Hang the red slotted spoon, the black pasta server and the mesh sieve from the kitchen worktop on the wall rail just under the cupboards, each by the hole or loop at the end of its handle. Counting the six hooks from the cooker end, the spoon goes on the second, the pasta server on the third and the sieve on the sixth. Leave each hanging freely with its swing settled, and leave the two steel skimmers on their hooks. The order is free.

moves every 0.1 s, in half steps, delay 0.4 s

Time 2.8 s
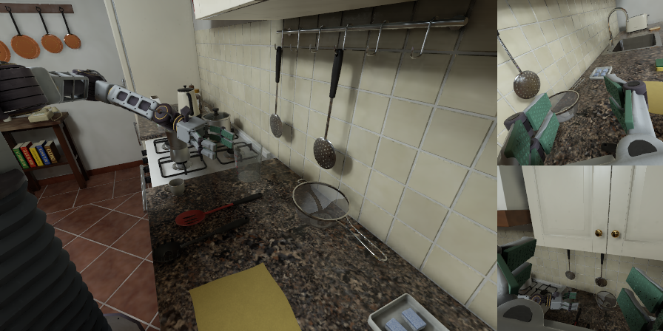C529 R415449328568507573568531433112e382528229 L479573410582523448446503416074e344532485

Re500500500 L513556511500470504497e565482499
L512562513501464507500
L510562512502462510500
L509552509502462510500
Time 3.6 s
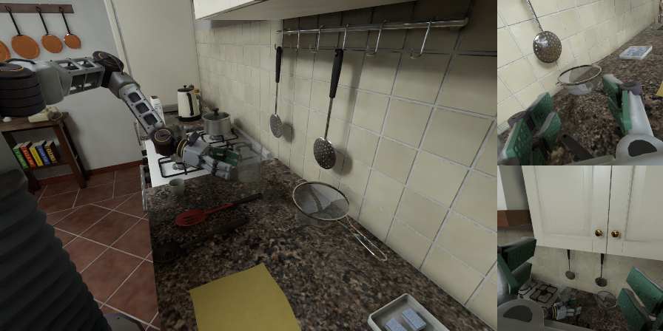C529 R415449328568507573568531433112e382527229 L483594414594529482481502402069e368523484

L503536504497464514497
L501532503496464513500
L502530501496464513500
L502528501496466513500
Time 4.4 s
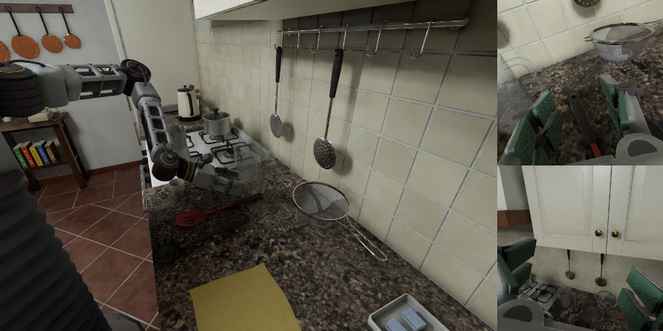C529 R415449328568507573568531433112e382527229 L486611417584546529532500405063e395531475

L496500500499496502497
L496496498
hold
hold
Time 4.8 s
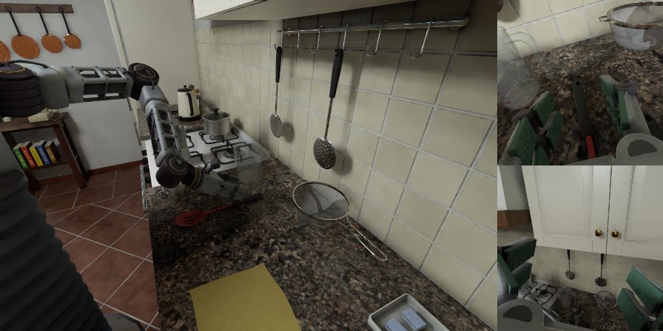C529 R415449328568507573568531433112e382527229 L486615417575553540547500412060e402533471

hold
hold
hold
L496494500
L494492499
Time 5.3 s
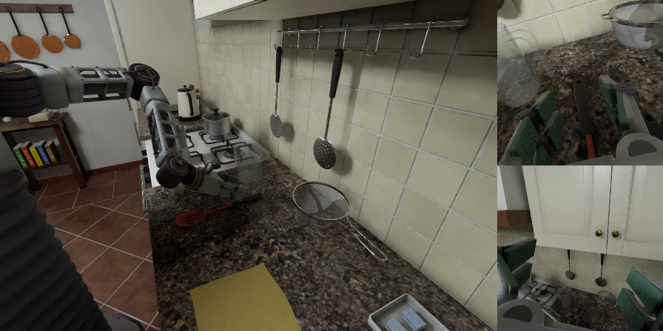C529 R415449328568507573568531433112e382527229 L486615417575553540547500412060e402533471

hold
hold
L498496499500500500497
L498498499
L497504501501500498495
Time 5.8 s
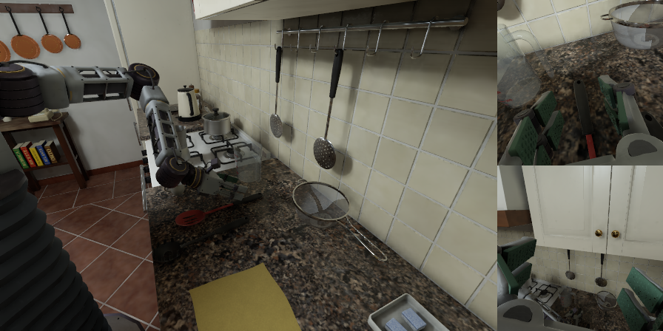C529 R415449328568507573568531433112e382527229 L486615417575553540547500412060e401533471

L496508500
L494508499500500500496
L496506500
L495506502500500500496
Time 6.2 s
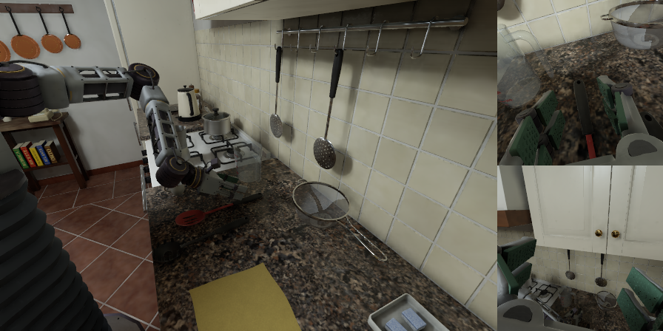C529 R415449328568507573568531433112e382527229 L486616417575553540547500412053e402533471

L495508502e510498494
L496508500500502500497
L498506499
L495508502500500500497
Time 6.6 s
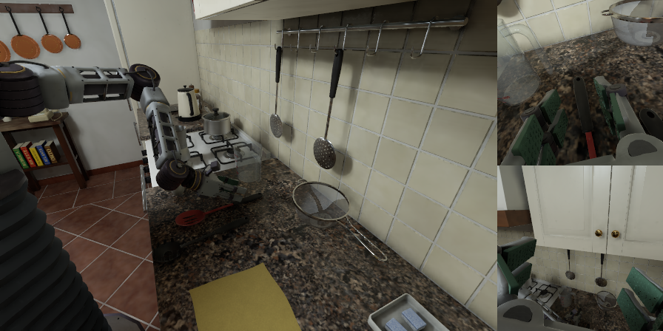C529 R415449328568507573568531433112e382527229 L485618417575553540547500412044e402534470

L495506502
L496506500
L496508498
L496508498500500500496
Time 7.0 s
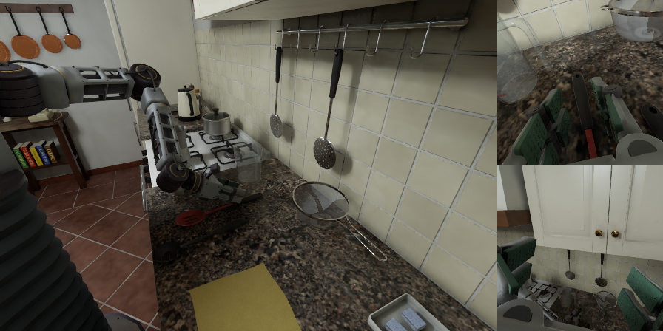C529 R415449328568507573568531433112e382527229 L485621418575553539547500412038e403533470

L498508499
L498506499
L496506498
L496506498
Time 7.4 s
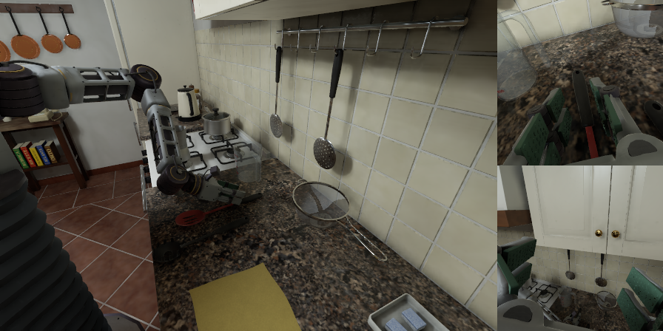C529 R415449328568507573568531433112e382527229 L485623418575553539547500412034e404534469

L498506499
L498504499500500500497
L496502498
L496500498
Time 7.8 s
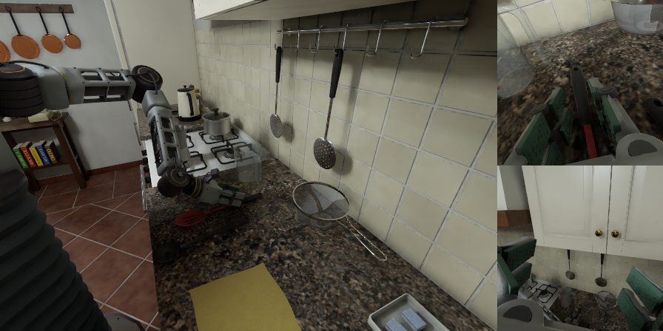C529 R415449328568507573568531433112e382527229 L485625418575553539547500412034e405535468

L498500499
L498500499
L496502498
L496502498
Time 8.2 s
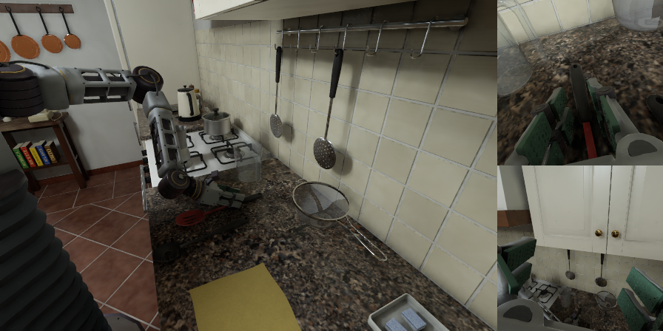C529 R415449328568507573568531433112e382527229 L485626418575553539547500412031e405535468

L498496499
hold
hold
hold
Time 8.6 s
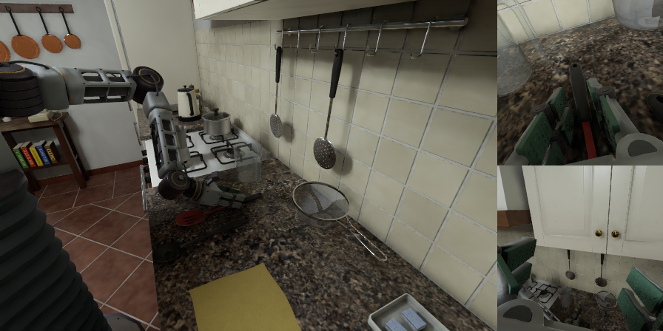C529 R414449328568507573568531433112e382527229 L485627418575553540547500412031e406535468

hold
hold
L496496498501500498469
hold
L496496498500502500500
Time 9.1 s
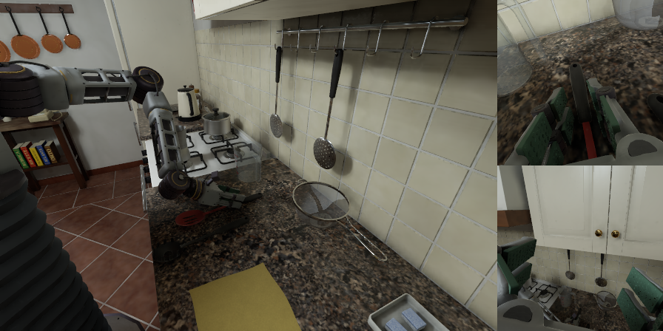C529 R415449328568507573568531433112e382527229 L485627418575553539547500412031e405535468

hold
hold
hold
L498494499
hold
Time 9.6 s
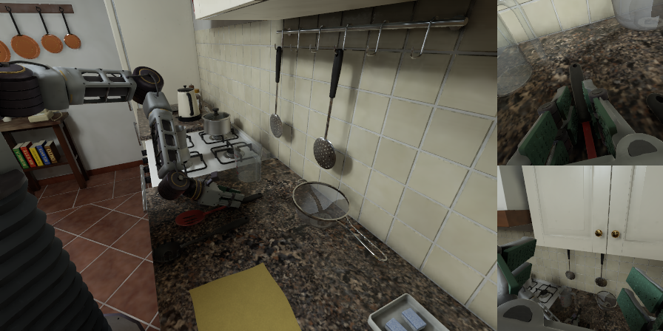C529 R415449328568507573568531433112e382527229 L485627418575553539546500411018e405535468

hold
hold
L496478498
L498456499
L503428499504502496500
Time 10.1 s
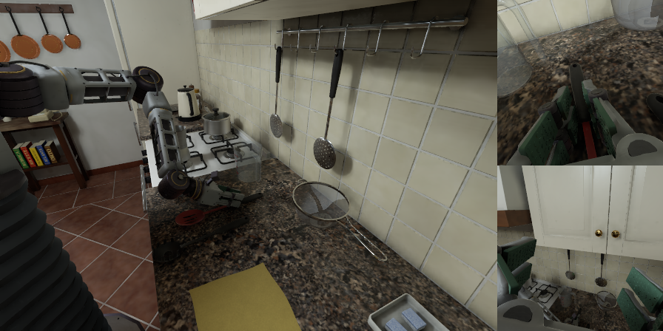C529 R415449328568507573568531433112e382527229 L485626418575553539546500411018e405535468

L510408498507504490500
L515394501507506486500
L520386505508506484500
L519386512509506482500
L517388515508504479500
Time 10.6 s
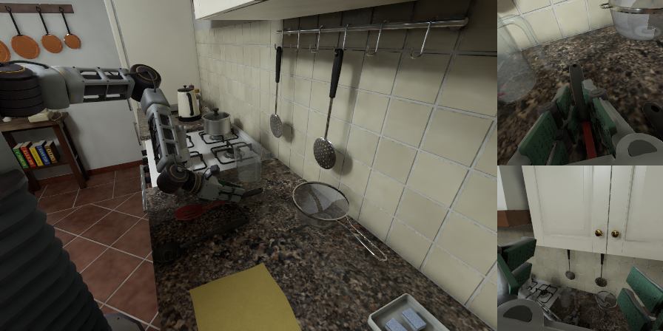C529 R415449328568507573568531433112e382527229 L486616418577551539545500411018e400532472

L514390521508502479500
L513388527508502479500
L513388531508500479500
L514392534508500479500
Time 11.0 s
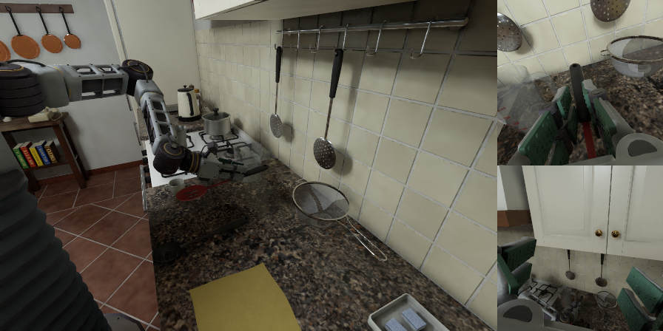C529 R415449328568507573568531433112e382527229 L491591420585538538541500409018e392528477

L515392537508500479500e465496512
Re501504503 L514392538508498479500e468502511
L514396538508498479500e470502507
L516392539508498479500e477500506
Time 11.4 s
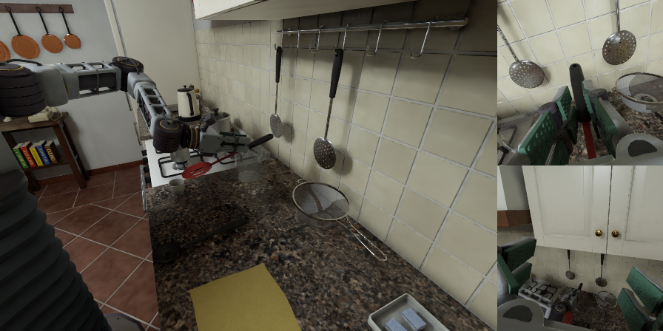C529 R415449328568507573568531433112e382527229 L494571425589525539540499408018e383526480

L518394540508498479500e482498504
L518396540510498480500e487500504
L521392539513500479500e490500502
L521398538512500481500e497500501
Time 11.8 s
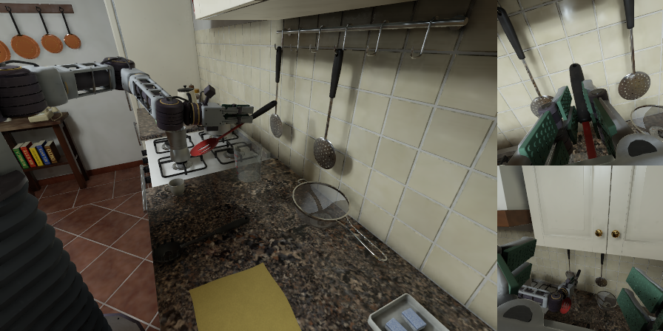C529 R415449328568507573568531433112e382527229 L498549434591510540541499409018e376526483

L517414529509500482500e503500499
L511438519506500487500
L504466509
hold
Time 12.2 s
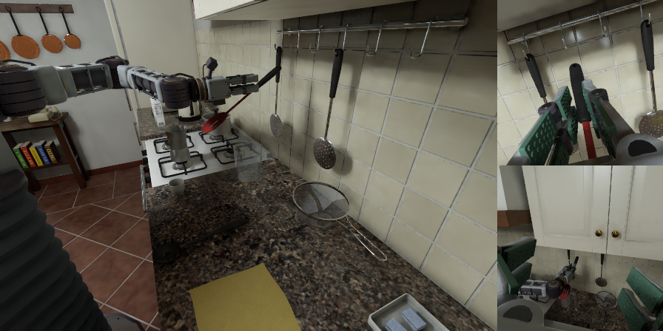C529 R415449328568507573568531433112e382528229 L504525443591492541541500409018e373526483

L495496497
hold
hold
hold
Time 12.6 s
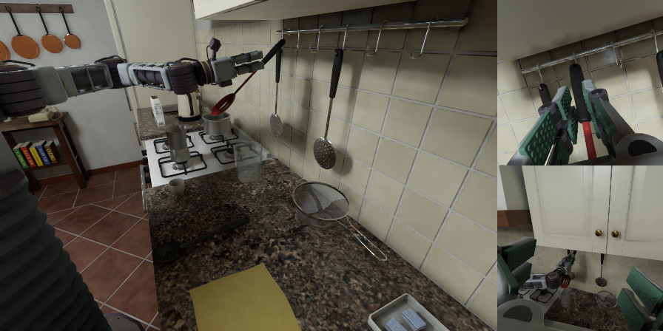C529 R415449328568507573568531433112e382528229 L506517446590486541541500409018e373526483

hold
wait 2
L503486499498500504500
L510476503496500509500
L513470504495500511500
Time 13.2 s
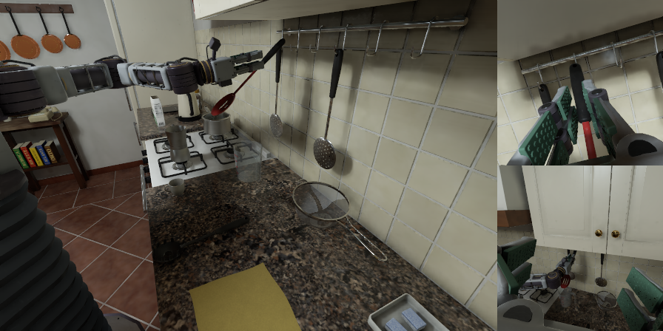C529 R415449328568507573568531433112e382528229 L506517446590486541541500409018e373526484

L512474504496500509500
L506482501497500505500
L500490500
hold
hold
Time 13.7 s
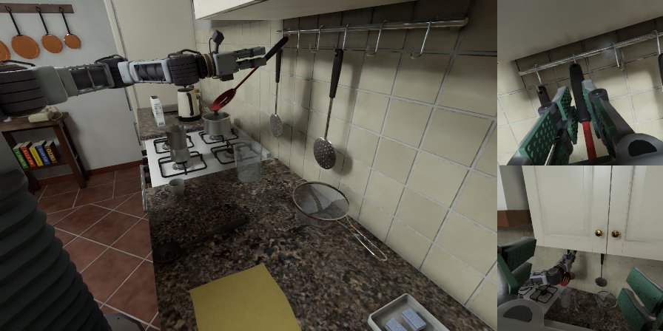C529 R415449328568507573568531433112e382528229 L509513447591493541541500409018e375525483

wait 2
L500498500499500502500
L503500504498500504500
L504500504497500505500
L505500503499500506500
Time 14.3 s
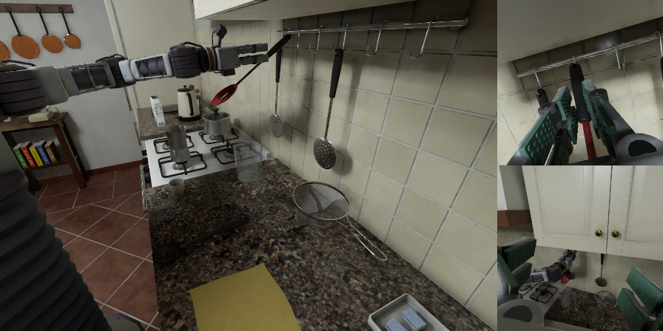C529 R415449328568507573568531433112e382528229 L510512447591495541542500409018e375525483

L504500502497500505500
L502500501497500505500
L497500501497500505500
L496500500
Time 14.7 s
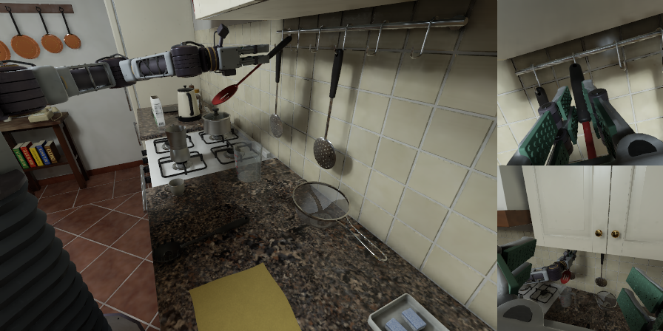C529 R415449328568507573568531433112e382528229 L511513448591498542542500409018e376525483

L494500499
L495500497
L495498497
L495498497
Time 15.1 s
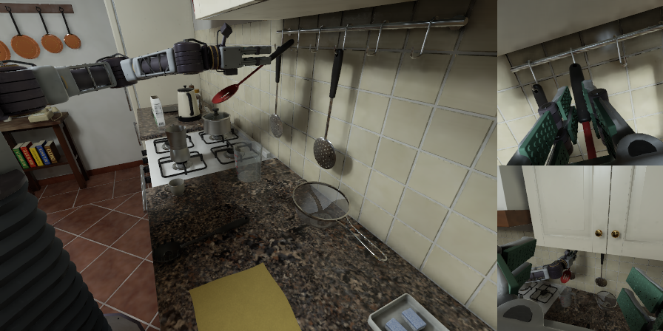C529 R415449328568507573568531433112e382528229 L512514449591502542542500409018e377525483

L493498496
L496496498
L495494497
hold
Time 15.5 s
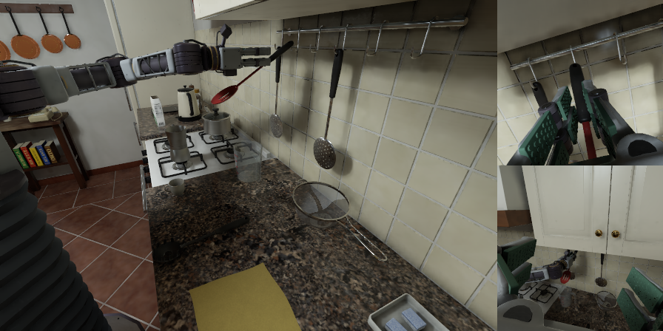C529 R415449328568507573568531433112e382528229 L512515449591502542542500409018e377525483

hold
hold
hold
L496494498499500502500
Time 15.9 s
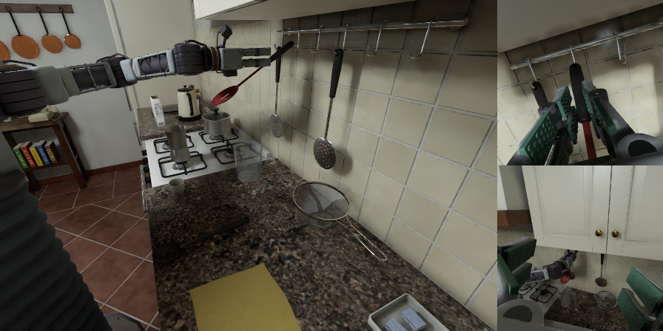C529 R415449328568507573568531433112e382528229 L512515449591502542542500409018e377525483

L496490498497500505500
L496490498496500507500
L496492498496500509500
L496496498496500507500
L496498498
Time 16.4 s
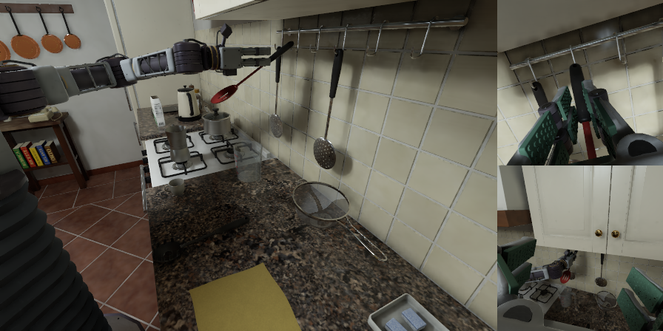C529 R415449328568507573568531433112e382528229 L512514449591504542542500409018e377525482

L498502499
L498506499502500496500
L502516501506500487500
L503524504511500479500
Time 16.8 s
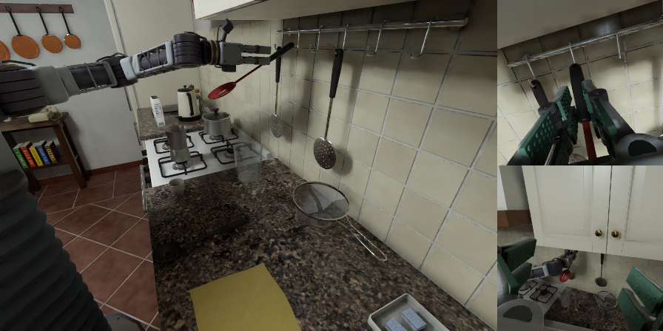C529 R415449328568507573568531433112e382528229 L512514449590510542542500409018e377525482

L506528505513500473500
L509528504514500471500
L512530504513498469500
L513528506513498469500
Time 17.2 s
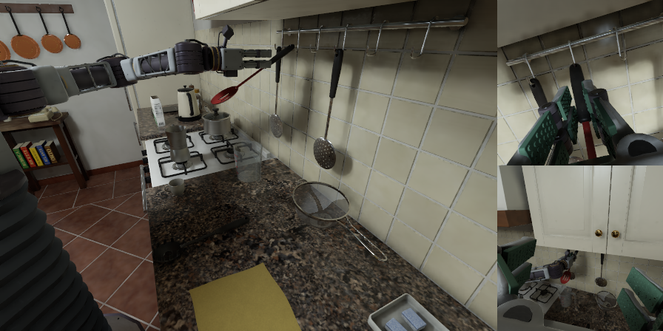C529 R415449328568507573568531433112e382528229 L513519449591498542542500409018e377525482

L516526508516500468500
L517526511516498468500
L520524510515498465500
L521522511515498465500
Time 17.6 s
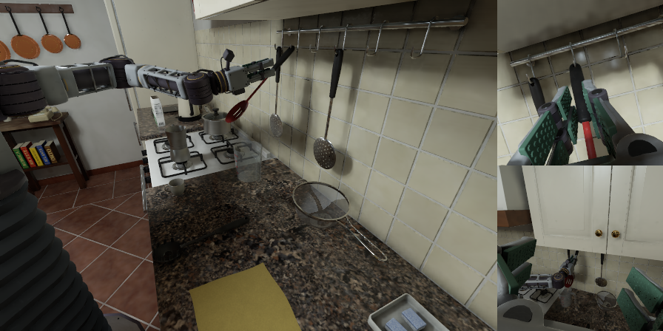C529 R415449328568507573568531433112e382528229 L516526451588473540542500409018e380525482

L523520512514498467500
L523518512513498469500
L520512510511500474500
L514508507508500479500
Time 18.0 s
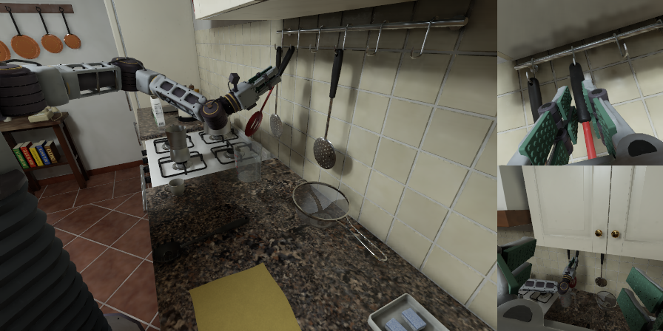C529 R415449328568507573568531433112e382527229 L521532453577447535542501409018e390527478

L510504507505498485500
L510504507505498485500
L512502508505498485500
L512504508504498487500
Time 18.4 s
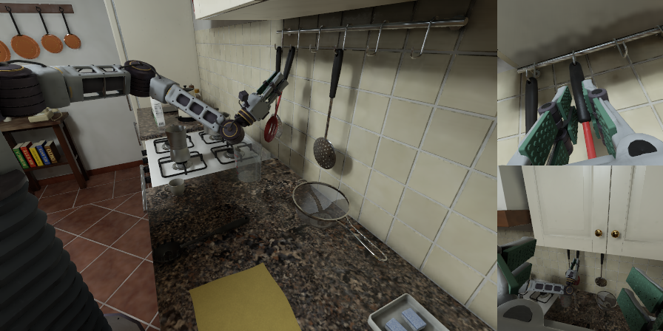C529 R415449328568507573568531433112e382527229 L526535455566431529541501409018e401530472

hold
L499498502
hold
L496496500498500499500
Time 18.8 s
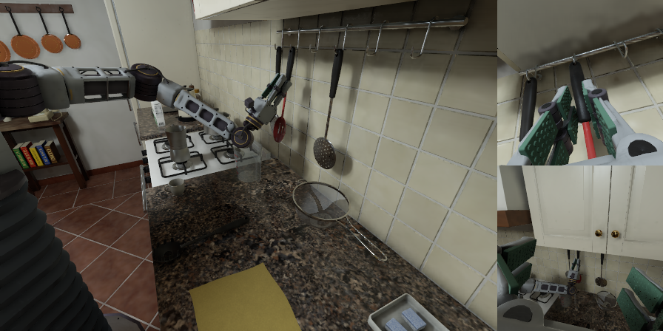C529 R415449328568507573568531433112e382527229 L529536456558423526541501409018e408533466

hold
hold
L496496500498498499521
hold
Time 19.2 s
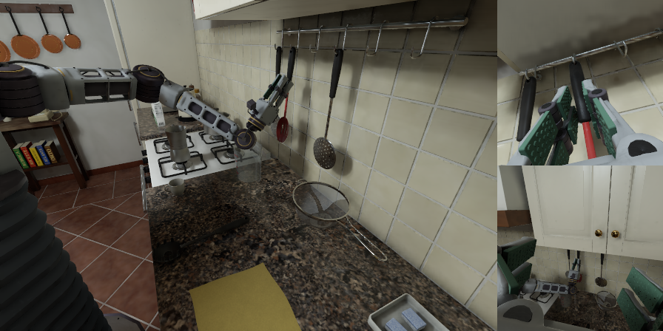C529 R415449328568507573568531433112e382527229 L529536457558423526541501409018e408533466

hold
hold
hold
hold
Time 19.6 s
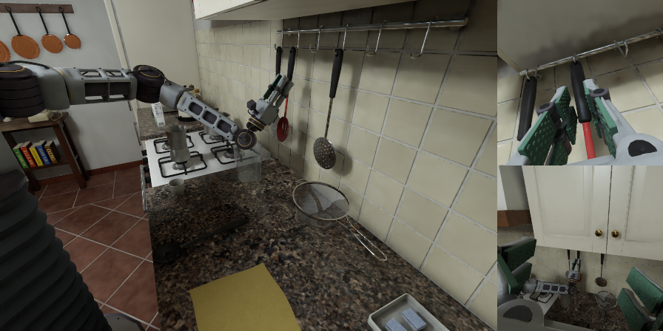C529 R415449328568507573568531433112e382527229 L529536457558423526542500409040e409533466

hold
hold
hold
L496494498
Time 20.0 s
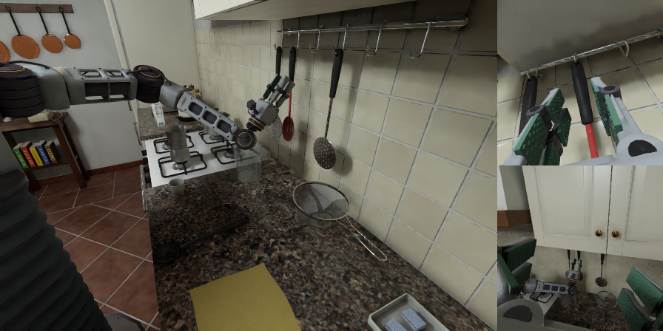C529 R415449328568507573568531433112e382527229 L529536457558423527542500409039e409533466

hold
hold
hold
L470498485498500504500
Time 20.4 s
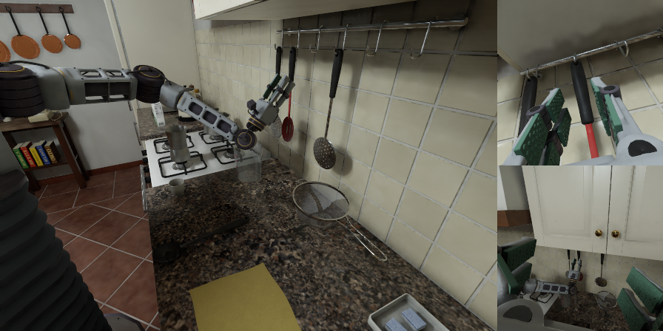C529 R415449328568507573568531433112e382527229 L529536457558423527542500409039e409533466

L443504471496500509500
L426514461495500515500
L426526452492500521503
L441548439487498525500
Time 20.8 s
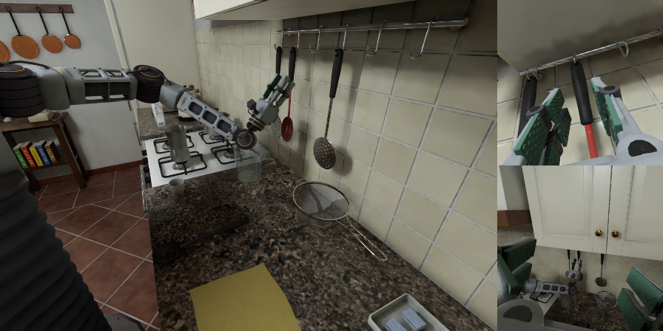C529 R415449328568507573568531433112e382527229 L526537455559424528542500409039e407533467

L460564433486496529503
L471576429484496532500
L470578431483496534500
L464576433482496531503e522506487
